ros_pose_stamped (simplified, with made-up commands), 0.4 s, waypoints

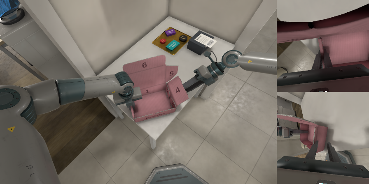R 612 -95 881, -7 71 -70, 7 -70 -71, 40. L 591 183 825, 0 0 -100, 10 -100 0, 9. Base. Camera 288 115 1539, 48 2 -88, -14 -99 -10
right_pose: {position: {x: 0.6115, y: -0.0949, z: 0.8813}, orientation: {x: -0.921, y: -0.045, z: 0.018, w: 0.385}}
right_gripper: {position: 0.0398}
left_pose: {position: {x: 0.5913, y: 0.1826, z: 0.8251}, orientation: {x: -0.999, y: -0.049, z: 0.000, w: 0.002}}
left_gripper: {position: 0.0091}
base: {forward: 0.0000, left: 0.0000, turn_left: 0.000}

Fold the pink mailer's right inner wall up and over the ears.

right_pose: {position: {x: 0.6058, y: -0.0506, z: 0.8764}, orientation: {x: -0.930, y: -0.046, z: 0.020, w: 0.365}}
right_gripper: {position: 0.0478}
left_pose: {position: {x: 0.5914, y: 0.1779, z: 0.8247}, orientation: {x: -0.999, y: -0.049, z: -0.001, w: -0.004}}
left_gripper: {position: 0.0005}
base: {forward: 0.0000, left: -0.0001, turn_left: -0.001}
